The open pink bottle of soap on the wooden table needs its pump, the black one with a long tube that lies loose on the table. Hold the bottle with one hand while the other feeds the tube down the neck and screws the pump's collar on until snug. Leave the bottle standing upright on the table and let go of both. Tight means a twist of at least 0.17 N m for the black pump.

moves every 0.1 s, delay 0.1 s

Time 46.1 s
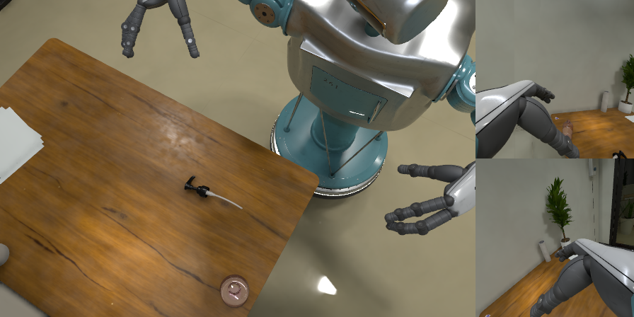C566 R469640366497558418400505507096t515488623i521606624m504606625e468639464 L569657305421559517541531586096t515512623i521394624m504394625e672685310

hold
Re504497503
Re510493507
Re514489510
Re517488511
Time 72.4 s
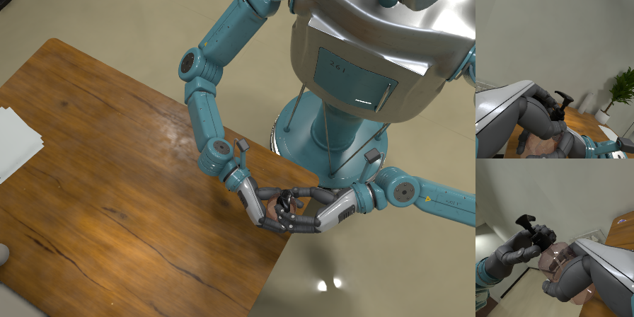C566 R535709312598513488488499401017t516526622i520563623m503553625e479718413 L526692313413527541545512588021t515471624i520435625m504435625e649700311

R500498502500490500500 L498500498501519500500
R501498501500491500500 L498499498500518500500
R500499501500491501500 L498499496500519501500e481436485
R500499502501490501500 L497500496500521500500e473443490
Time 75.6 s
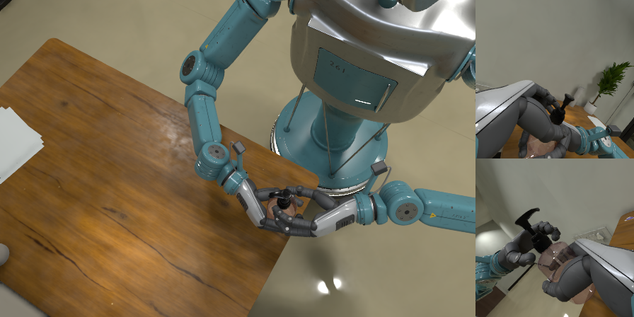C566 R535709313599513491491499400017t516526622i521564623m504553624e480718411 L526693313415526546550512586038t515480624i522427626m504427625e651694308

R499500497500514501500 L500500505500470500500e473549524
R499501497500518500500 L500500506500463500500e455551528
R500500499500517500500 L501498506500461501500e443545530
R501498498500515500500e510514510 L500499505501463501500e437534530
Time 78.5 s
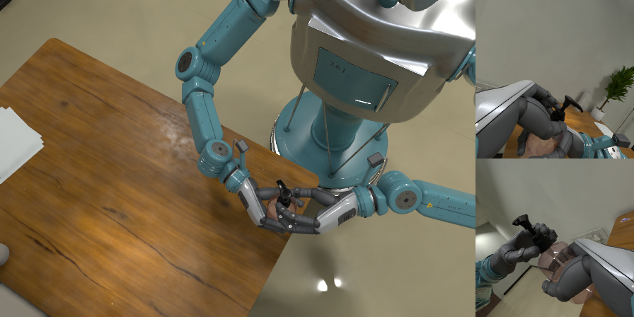C566 R535709313599513493493499400018t516526622i521564624m505553624e478716411 L526692314417526549553512584021t515471624i522436625m503435624e651695309

R500498501500491500500 L498500497500518501500
R500498501500493501500 L499500497501513501500
R500499501500493501500 L499501497501512500500e484441488
R500500501501493501500i500490497m500491496 L499501497500513499500
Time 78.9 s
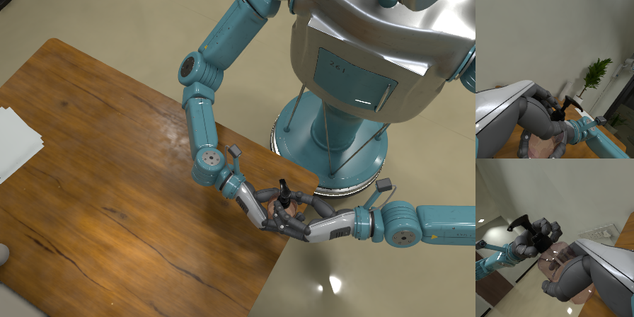C566 R535709314599513503503499400018t517526622i521564624m505553624e479715408 L526692313428524565569513571021t515472624i522437625m503436624e649676303

R500500501500494501500 L499501498500513499500e478463496
R500500502500491501500 L497500498500519499500e469474497
R501500503500486501500 L495501498499530499500t503470488i498518494m501507498
R499501503500485500500i500493499m501492497 L495502498499533499500t503468487i498518493m501507498
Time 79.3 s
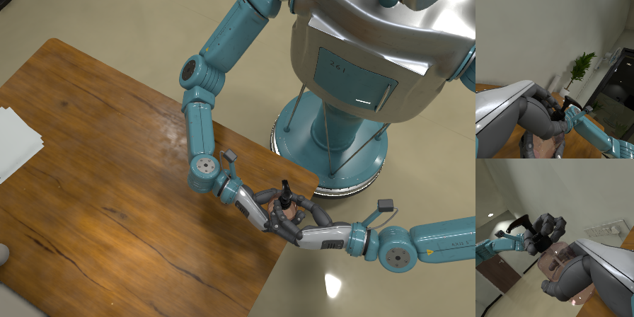C566 R535709315598513515515499401017t518526623i521563623m504552624e480714404 L526692312446524581584513552020t516473624i522438624m503437623e639660301

R500500503499487500500 L497501500500527499500t503466486i498519493m501507498
R501499503499491501500 L499501501500518499500t501469487i498517494m501505499
Lt501467487m501506499
Ri500490498m500491496 Lt502465485i499517494
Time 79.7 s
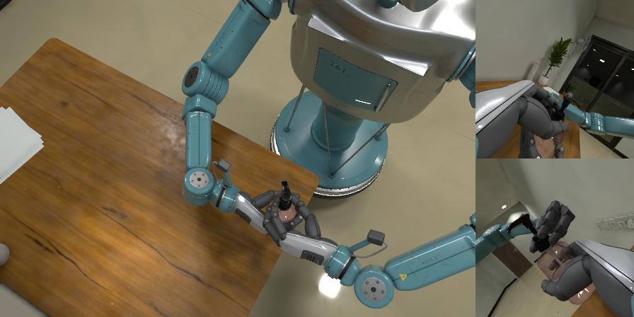C566 R535709316595513529529499404018t518526623i521564623m504553625e483711397 L526692312475526593597513522020t517473625i521439624m504437623e620657301

L501501501t501466485m500507498
R499498500
Rt500522495
Lt500482494i498509497m501504499
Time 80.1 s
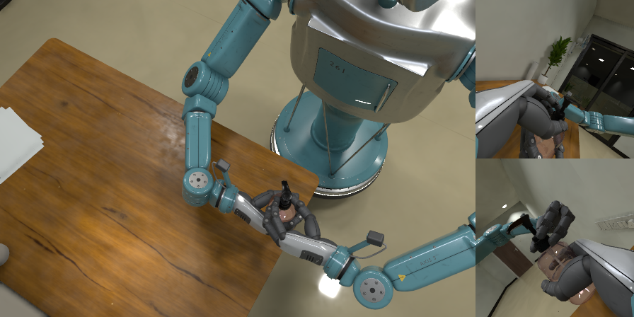C566 R535709316595513529530499404018t518526623i521564623m504553624e483711397 L526692313475526593597512522019t517472625i523439624m504437623e619657301

Lt500501500i499500500m501500500
Lt500501500i500499500m500499500
L500502500t500501500i500498500m500498500
L500502498t500501500i500498500m500498500
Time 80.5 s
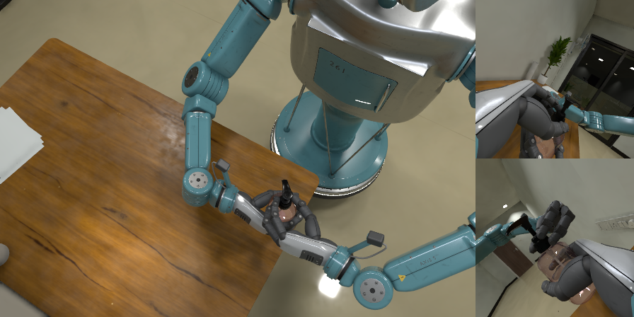C566 R535709316595513530530499405018t516526623i521564623m504553624e483711396 L526692313476526594597512522024t517475625i523438625m504435624e619657301

L501502497t500502500i500497500m500497501
L502501493500499500500t499508499i499490500m500491501
L505501488500495500500t498514499i500483500m500485501
R498501497500502500500 L509498483500490500500t498516499i498479500m500482501
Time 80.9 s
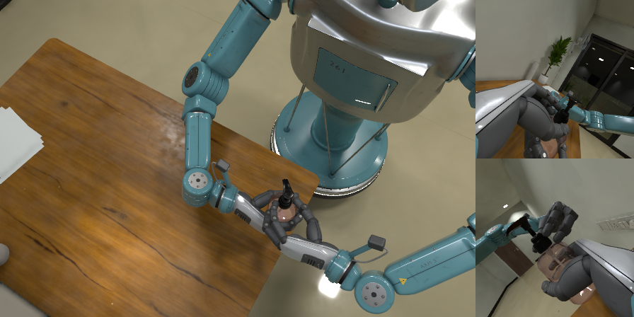C566 R535709316594513530530499405018t516526623i521564623m504553624e483710396 L527692310475526593597512522034t517480625i523431625m504429624e619658301

R495503493500505500500 L514495479500486500500t499513500m500485501
R490505485500511501500 L521492476500482500500t500507500m500492500
R484508475500518501500e497502506 L529490475500478500500t500502500i500498500
R479510467499523500500e499503506 L535488477500477500500
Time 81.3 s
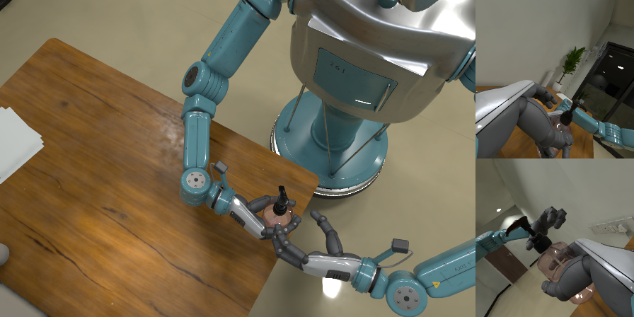C566 R531710311597513519519499402018t516525623i521564623m504553624e483711397 L533690300454526585589512544066t515494624i521413625m504413625e631656301

R475512462499527500500 L539488482500477500500
R474513458500530500500 L538490488500479500500
R474513457500531501500 L535491494500483500500
R475514458500530501500 L528493498500487500500
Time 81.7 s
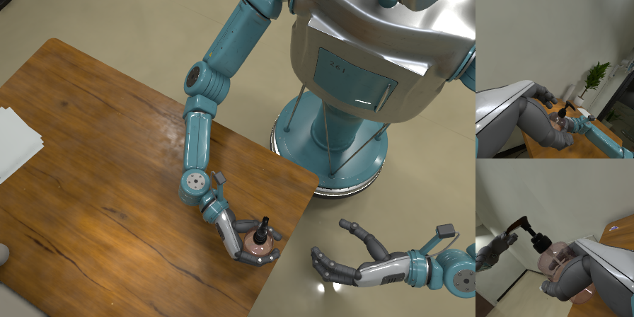C566 R521716293597513479479499402018t516525623i521564623m504553624e483713398 L548686293429526566570512571066t515494624i521413625m504413625e657654306

R476514460500529500500 L519496500500491500500
R480515465500525500500 L510498500500496500500
R485517473500520501500 L504499500500499500500
R490517482500513501500
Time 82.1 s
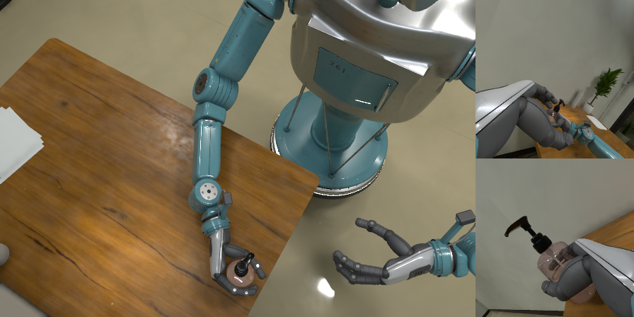C566 R510722276582514445444498417018t516525623i521564623m504553624e489715395 L555684292422526557561512578066t515494624i521413625m504413625e670656311

R496515491500506500500
R499512497500502500500
R500507499
R500503500500501500500
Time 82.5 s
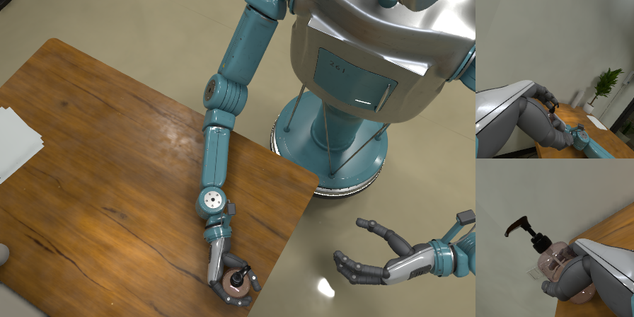C566 R508728272577514438438498422018t516525623i521564623m504553624e495717392 L555684292422526557561512578066t515494624i521413625m504413625e670656311

hold
hold
hold
Rt501518496i500493499m501493497
